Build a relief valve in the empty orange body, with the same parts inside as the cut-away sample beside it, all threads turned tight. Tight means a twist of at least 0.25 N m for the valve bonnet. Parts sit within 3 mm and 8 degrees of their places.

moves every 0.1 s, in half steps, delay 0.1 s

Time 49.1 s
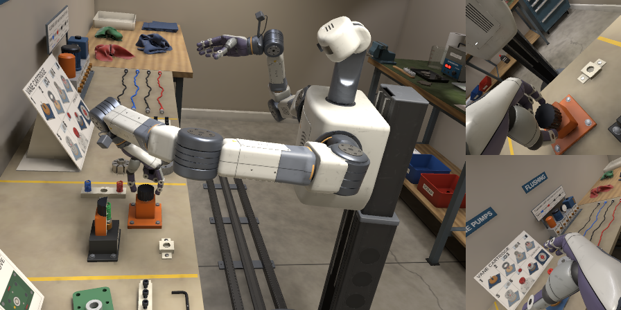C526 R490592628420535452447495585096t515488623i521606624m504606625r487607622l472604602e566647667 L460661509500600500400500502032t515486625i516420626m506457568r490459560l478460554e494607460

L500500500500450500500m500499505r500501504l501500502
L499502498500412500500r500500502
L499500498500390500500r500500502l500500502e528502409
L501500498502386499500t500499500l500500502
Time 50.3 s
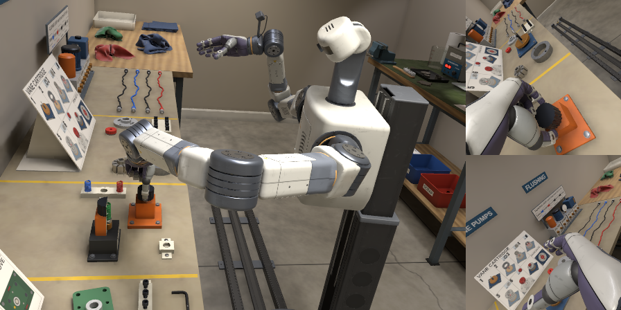C526 R490592628420535452447495585096t515488623i521606624m504606625r487607622l472604602e566647667 L460661509500600500530500405033t515486625i515420626m506456574r490460566l478460559e515594422

L501498502502434499500
L502500499500436500500
L502500499499436498500e503454526
L500500500499438498500e494496510
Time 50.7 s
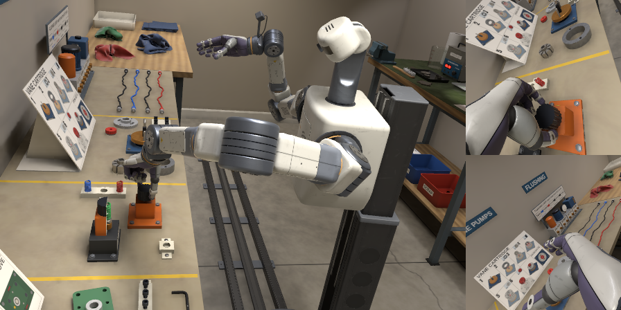C526 R490592628420535452447495585096t515488623i521606624m504606625r487607622l472604602e566647667 L460661509500600500569500428033t515486625i515420626m506456574r490460566l478460559e517579427

L498502501500436500500e485528498
L498500499500422500500e476528511
L498500501500404500500
L499498502500392500500
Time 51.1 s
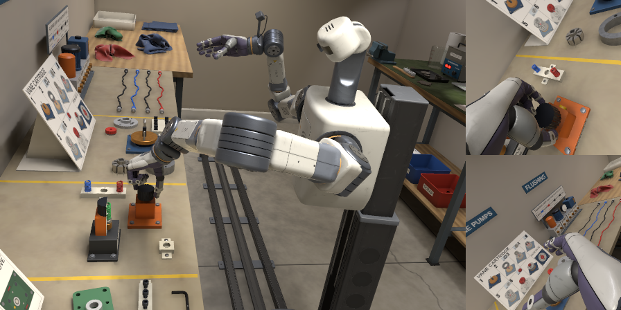C526 R490592628420535452447495585096t515488623i521606624m504606625r487607622l472604602e566647667 L460661509501600500595499469033t515486625i515420626m506456574r490460566l478460559e513584430

L499500504500386500500e454478594
L499500502498384501500
L500500500498386501500t500498500i500503500e459488605
L500500500499388498500t500495499i500505499
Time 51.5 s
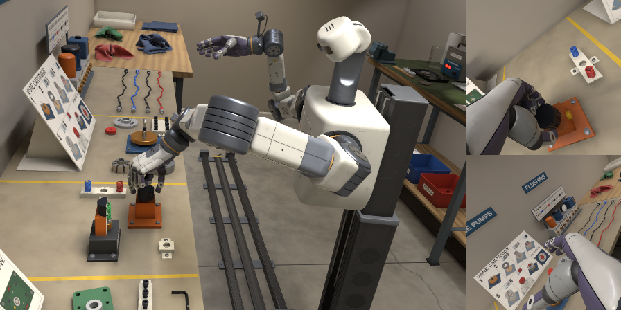C526 R490592628420535452447495585096t515488623i521606624m504606625r487607622l472604602e566647667 L460661509500600501590500544032t515486625i515420626m506456574r490460566l478460559e504581448

L500500500499386498500t500498500i500503500e469510588
L500502500499386498500t500496500i500506500
L501500502499390498500t500501500
L501502502499422498500i500506500e484520546
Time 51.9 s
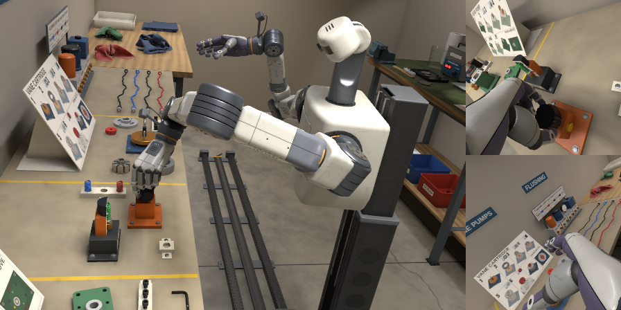C526 R490592628420535452447495585096t515488623i521606624m504606625r487607622l472604602e566647667 L460661509499600501542500591027t515483624i515425626m506456574r490460566l478460559e500583460

Lt500495500i501506499
L502502499500530500500t501487498i502514497m500500497r500500498l501500498
L502502501500582500500t501480496i502521495r500500497
L502500501500614500500t500481496i502521495m500500497l501500497e525472433
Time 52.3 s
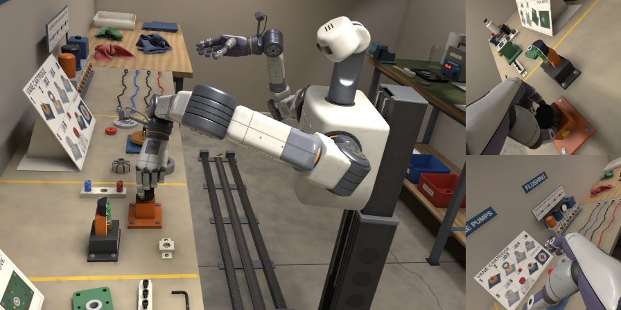C526 R489592628420535452447495585096t515488623i521606624m504606625r487607622l472604602e566647667 L459661509500600500523500597024t516481624i516427626m506456572r490460565l479460558e499584462

L502500499500622500500t499480495i502522494m500500497r500500497
L502500499500624500500m500500497r500500497l500500498e537486404
L504500499500626500500m500500497r500500497l500500498
L504500499500624500500m500500497r500500497l500499498e547508393
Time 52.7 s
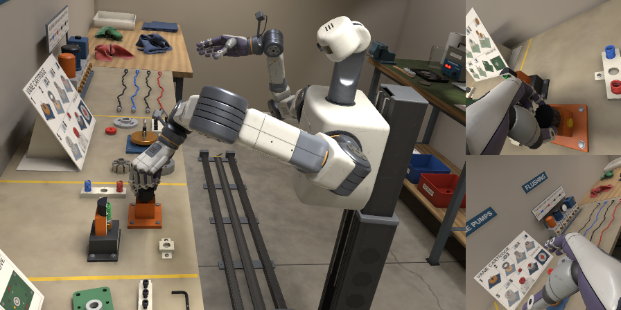C526 R490592628420535452447495585096t515488623i521606624m504606625r487607622l472604602e566647667 L459661509500600500587500550023t517480624i514428625m507456569r490460561l479460555e506581445

L504500499500622500500
L503500497501612502500m500500497r500499497l500499498e545520410
L503500497502600501500e540510435
L501500498500592500500
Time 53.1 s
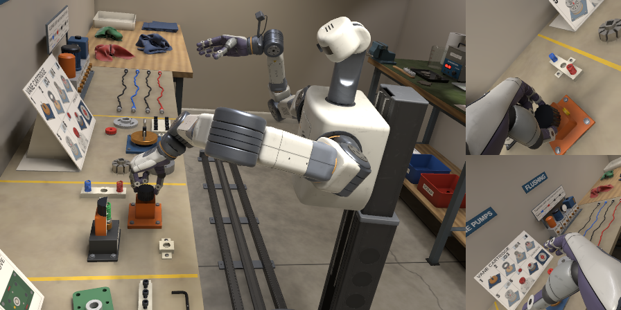C526 R490592628420535452447495585096t515488623i521606624m504606625r487607622l472604602e566647667 L460661509500600500597500474023t517480624i514428625m507456565r490459558l479459553e514584429

L501500496500584500500t498480496m500499498r499499499l500499498
L499500496502578501500
L499500496502574501500e503562466
L499500496502574501500t497480495r500499499e494588471
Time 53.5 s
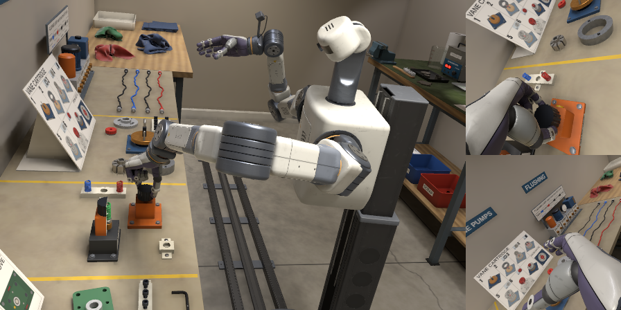C526 R490592629420535452447495585096t515488623i521606624m504606625r487607622l472604602e566647667 L460661509501600500568499427024t517480624i514428625m507455563r490458557l478458551e516590423

L499500496502578501500
L497500497501582502500
L497500497501592502500
L495500497501604502500
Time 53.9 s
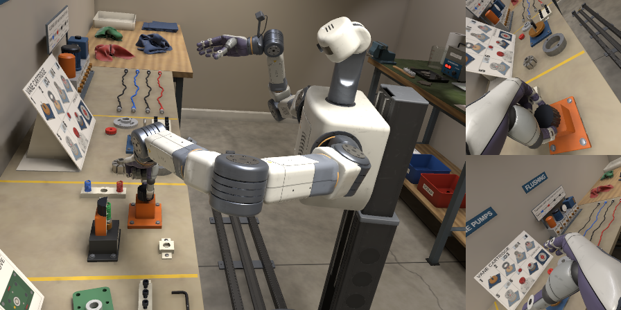C526 R490592628420535452447495585096t515488623i521606624m504606625r487607622l472604602e566647667 L460661509501600499522499402024t516480624i514428625m507455563r490458556l478458551e512605423

L495500497502616501500e448540565
L496500499502622501500
L496500499501624502500e443508599
L496500501501622502500
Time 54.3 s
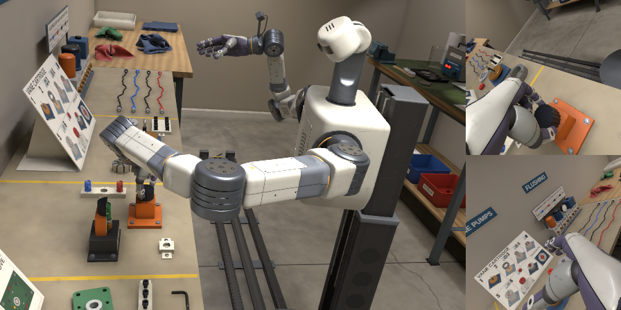C526 R490592628420535452447495585096t515488623i521606624m504606625r487607622l472604602e566647667 L460661509500600500447500415024t516480624i514428625m507455563r490458556l478458551e501611437

L494498502500622500500t497481495i504522494r500499500
L497500503500622500500e466494605
L497498503500602500500t498490498i502511498e478476585
L497498503500566500500t501500500i499500500r500501500
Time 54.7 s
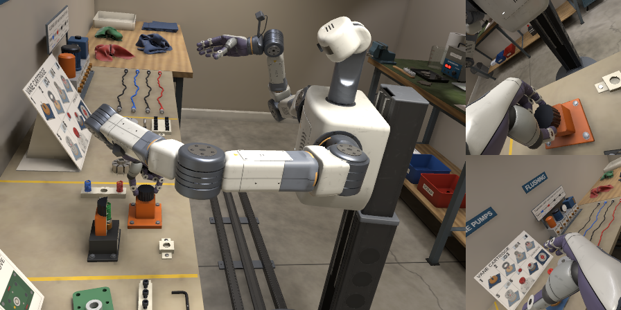C526 R490592628420535452447495585096t515488623i521606624m504606625r487607622l472604602e566647667 L460661509500600500402500480024t515480624i516428625m507455563r490457556l478458551e494609457

L499498502500532500500t501502500i498498500e497482526
L499498502t500504500i499496500
L499498502501504502500t499506500i500494500m500501503r500501502l500501501
Lt498505500m500501507l501502505
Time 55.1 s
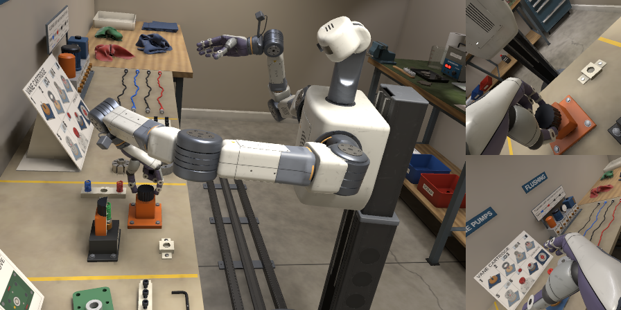C526 R490592628420535452447495585096t515488623i521606624m504606625r487607622l472604602e566647667 L460661509501600500400501501029t517483624i514424626m507455563r490458556l478458551e494607460

Lt499502500m500502507r500501506l500501504
L500502500500494500500i500500499m500500506r500501504l501502504
L500502500500458500500i500501500m500500505l500501504
L499502498500418500500r500500502l501501504e515504437
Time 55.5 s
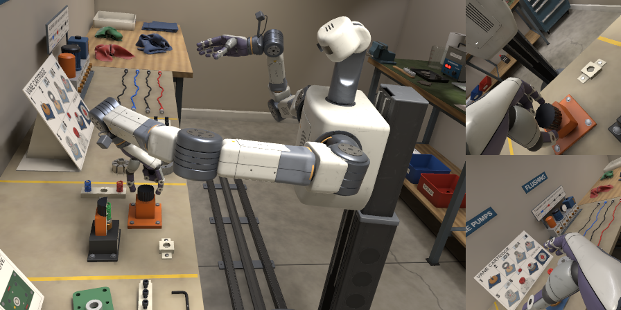C526 R490592628420535452447495585096t515488623i521606624m504606625r487607622l472604602e566647667 L460661509500600500400500498033t515487624i515421625m507457571r490460561l479461556e494608458

L499500496500392500500r500500502
L501500498500388500500r500500502e536496400
L502498499502388499500r500500502l500500501
L500498500502388499500r500500502e551488400
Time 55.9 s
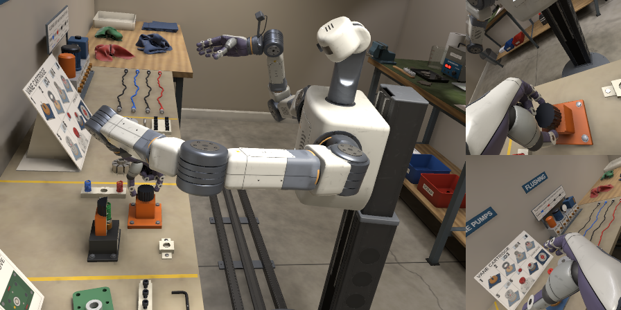C526 R490592628420535452447495585096t515488623i521606624m504606625r487607622l472604602e566647667 L460661509500600499420499440033t516487624i515421626m507457574r490460564l479461559e498608445

L500498500502386499500r500500502
L500500500502386501500e556468420
L502500499502392501500
L500498500501398502500e546442458
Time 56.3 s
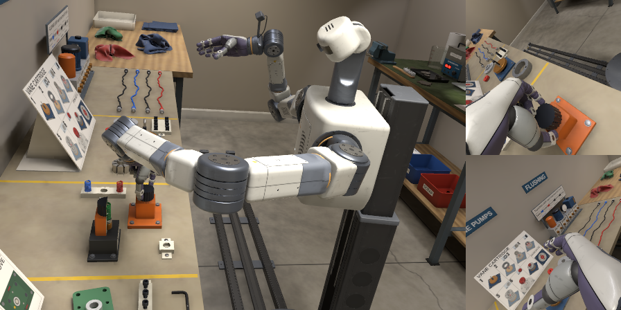C526 R490592628420535452447495585096t515488623i521606624m504606625r487607622l472604602e566647667 L460661509500600500494500400033t516487624i515421626m507457574r490460566l479461560e511602425

L501498502502412499500e534430482
L501498502502424499500e526412505
L500500500502430499500
L500500500500434500500e515420529
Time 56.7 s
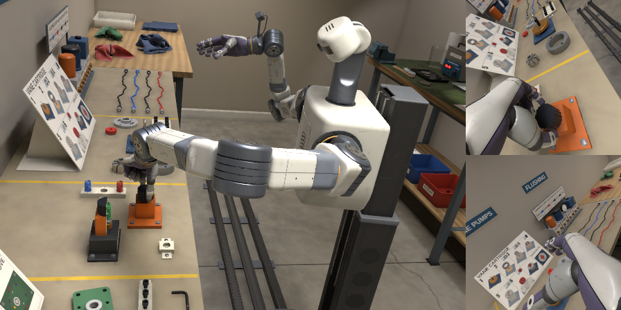C526 R490592628420535452447495585096t515488623i521606624m504606625r487607622l472604602e566647667 L460661509500600500550500414033t516487624i515421626m507457574r490460566l479461560e516586424

L502500499500436500500e505454524
L502500499500438500500e497490511
L500500500500438500500e488520501
L498500501500426500500e477532508
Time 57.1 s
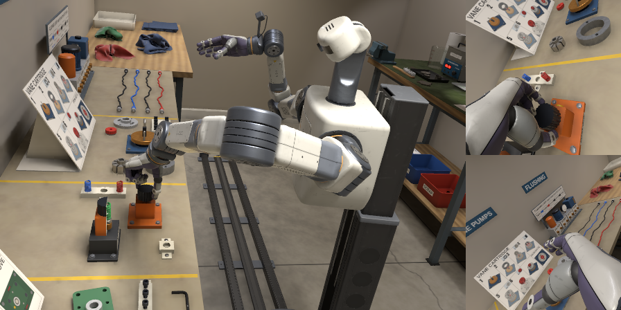C526 R490592628420535452447495585096t515488623i521606624m504606625r487607622l472604602e566647667 L460661509500600500582500443033t516487624i515421626m507457574r490460566l479461560e516582427

L498500501500406500500
L498500501500392500500
L499498502500386500500e455478590
L499498502500388500500
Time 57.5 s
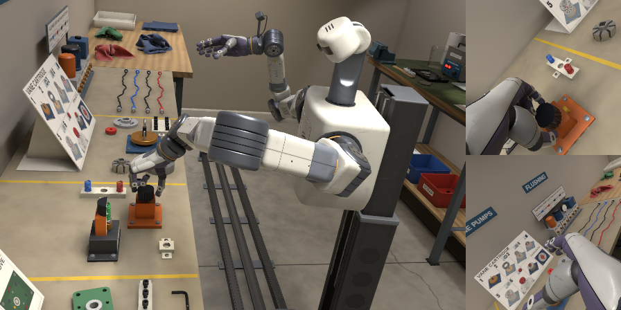C526 R490592628420535452447495585096t515488623i521606624m504606625r487607622l472604602e566647667 L460661509500600501600500503033t516487624i515421626m507457574r490460566l479461560e509583437

L498500501498388499500t499499500i500502500e458488601
L500502500499386498500t500497500i501504500
L500502500499386498500t500491500i501508499m500500499r500500498l500500499e466508593
L501502502499386498500t500495500i500506500m500500501r499500500l501500500
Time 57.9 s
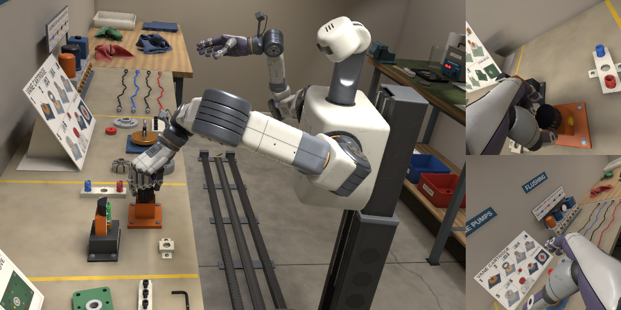C526 R490592628420535452447495585096t515488623i521606624m504606625r487607622l472604602e566647667 L460661509499600501569500572030t515485624i515424626m507457574r490460566l479461560e501582456

L501500502499388498500t500496500i500505500r500500501
L502500501499416498500t501496499i500504499m500500501r500500501e483520551
L502502499499456498500t501489498i501513497m500500497r500500498l500499498
L502502499500516500500t502482496i502520495r500500497l500500497
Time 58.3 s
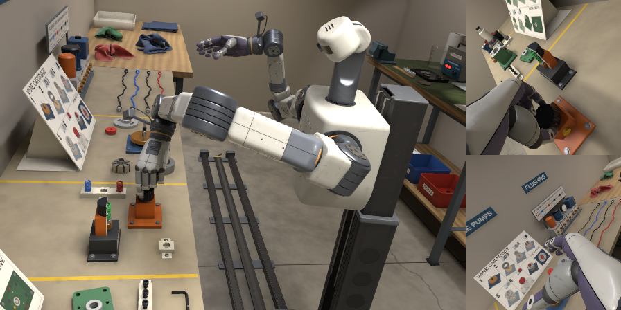C526 R489592628420535452447495585096t515488623i521606624m504606625r487607622l472604602e566647667 L460661509500600500510500599025t515481624i515426625m507457574r490460566l479461559e498586466

L502502501500572500500t502482496i502520495m500500497r500500497
L500500500500608500500t502481496i503521495m500500497r500500497l501500497e522474440
L500500500500622500500t500481496m500500497r500500497
L500500500500624500500m500500497r500500497l501499498e534484409
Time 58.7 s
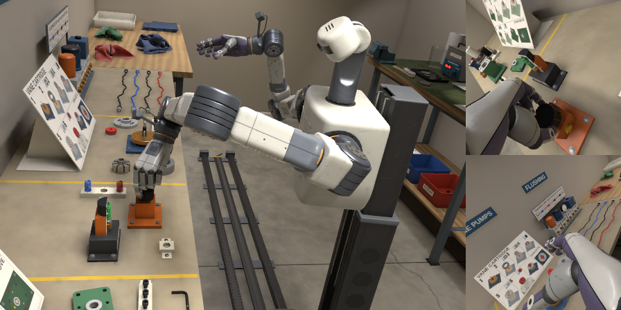C526 R490592628420535452447495585096t515488623i521606624m504606625r487607622l472604602e566647667 L460661509500600500556500583023t516480624i515428625m507457570r490460562l479461556e501582456

L500500500500622500500m500500497r500500497l500500498
L500500500500620500500e543508396
L502502499502620501500m500500497r500499497l500500498
L502500499502612501500e547522410
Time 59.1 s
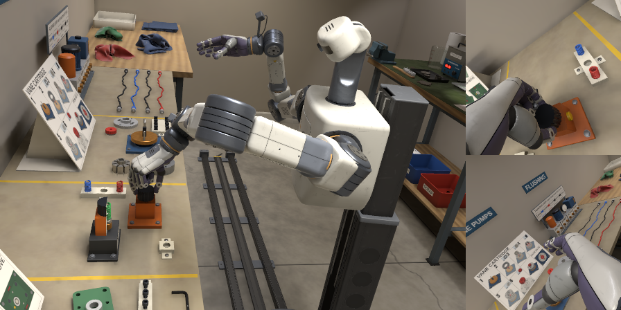C526 R490592628420535452447495585096t515488623i521606624m504606625r487607622l472604602e566647667 L460661509500600500599500513023t516480624i516428625m507457567r490460559l479461553e510583436

L502500499502600501500e540512435
L500502500500590500500m500499498r499499499l500499499
L500502500500582500500e520508469
L499500498502574499500
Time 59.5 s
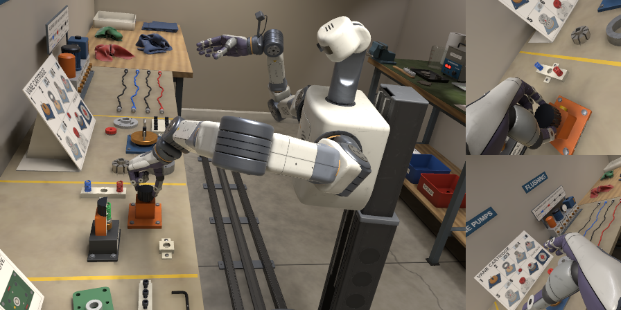C526 R490592628420535452447495585096t515488623i521606624m504606625r487607622l472604602e566647667 L460661509500600500585500448023t515480624i516427625m507456564r490459557l479460552e516585425

L500500500502572499500t501482496m500499499r500498499l500499499e502554470
L498500501500572500500e490590472
L499500498500576500500
L499500498500580500500
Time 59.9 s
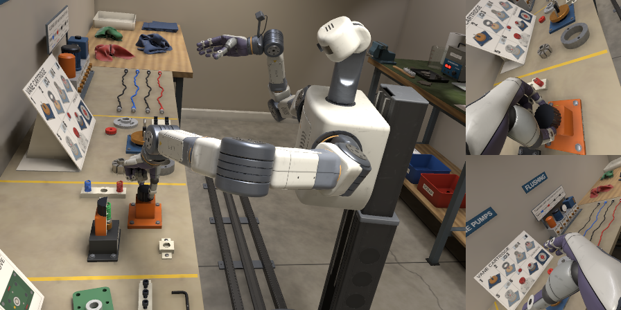C526 R490592628420535452447495585096t515488623i521606624m504606625r487607622l472604602e566647667 L460661509500600500550500413024t515480624i516428625m507455563r490457556l478459551e515599421

L500500500500588500500
L499500498500600500500
L499500498501610502500e449534562
L498500501501620502500
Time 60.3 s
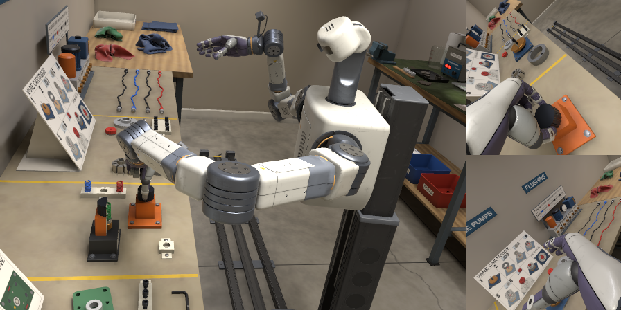C526 R490592628420535452447495585096t515488623i521606624m504606625r487607622l472604602e566647667 L460661509500600500489500401024t516480624i516427625m507455563r490457556l478458551e508609428

L498500501500622500500
L498500501500622500500e444508610
L498500501498622501500
L500500500499622502500e464488606
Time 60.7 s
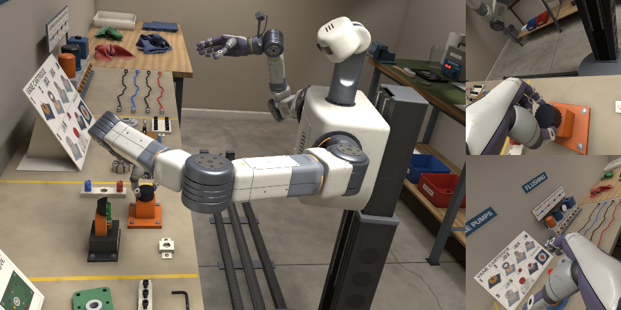C526 R490592628420535452447495585096t515488623i521606624m504606625r487607622l472604602e566647667 L460661509500600502420501440024t516480624i516428625m507455563r490457556l478458551e497611447

L498500501498608501500t500489498i501513497e478480590
L498500501496572501500t500498500i500502500
L498500501496536501500t499502500i500498500e495480533
L499500498497514503500t499504500i500496500
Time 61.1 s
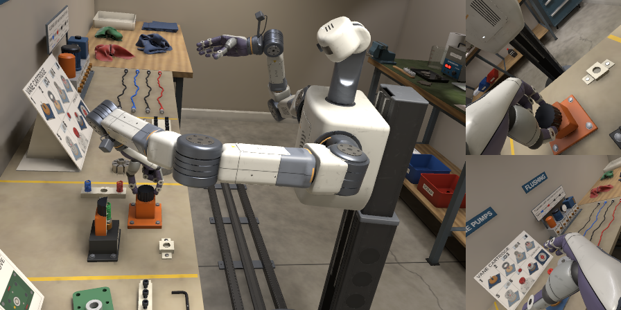C526 R490592628420535452447495585096t515488623i521606624m504606625r487607622l472604602e566647667 L460661509501600501400501498026t517481624i516427626m507455563r490457556l478458551e494609460

Lt498505500i500495500m500501502r500501501l500501501
Li500495500m500501505r500501502
L498500501t499502500i500497500m500500506r500502506l500501504
Li499499500m500500506r500501504
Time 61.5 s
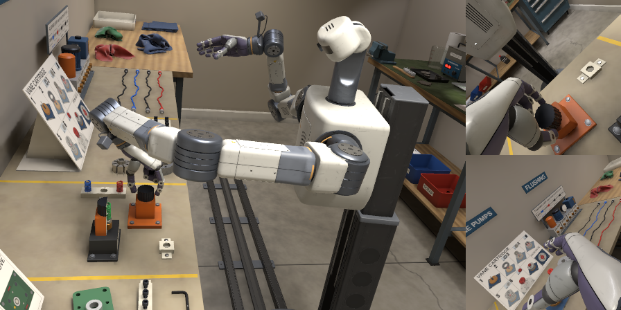C526 R490592628420535452447495585096t515488623i521606624m504606625r487607622l472604602e566647667 L460661509500600500400500502033t516486624i516421626m507456566r490458557l478459552e494607460

L500500500500498500500m500500506r500503504l501501506
L500500500500466500500m500501505r500501505
L500500500500424500500l501501504e513504444
L499500496500396500500
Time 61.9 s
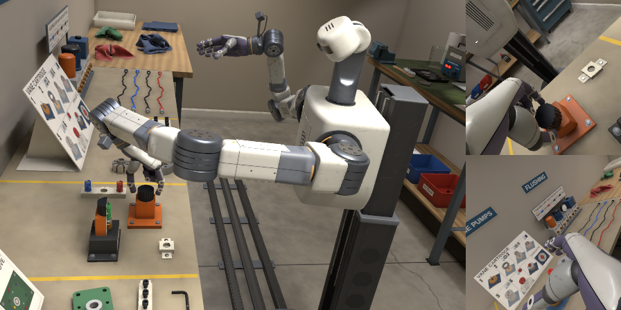C526 R490592629420535452447495585096t515488623i521606624m504606625r487607622l472604602e566647667 L460661509500600500401500488033t515486624i515421626m507456573r490460564l479461558e495608456

L501500496500388500500e533496403
L501500498502386499500r500500501
L500498500502386499500e550488398
L500498500502388499500
